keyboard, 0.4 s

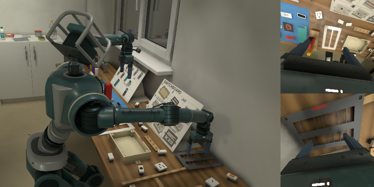R 367 781 1135, -4 100 -4, -94 -5 -33, 101. L -46 493 1479, 1 100 0, 41 0 -91, 110. Base. Camera 814, 3 38 92, 100 -9 0

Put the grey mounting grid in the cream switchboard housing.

R> f12
